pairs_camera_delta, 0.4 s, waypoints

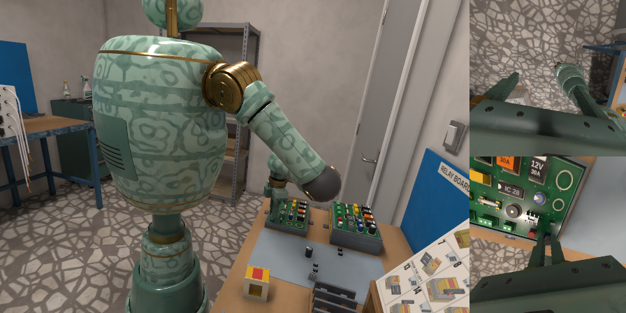R 150 220 956, -7 95 32, 20 32 -92, 13. L -314 -330 1269, -7 95 31, 77 25 -59, 110. Base. Camera 554, 7 -95 -32

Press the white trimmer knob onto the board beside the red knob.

R: position x=-2 y=+10 z=+3 grip=-13 | L: position x=+0 y=+0 z=+0 | base forward=+0 left=+0 turn_left=+0.0
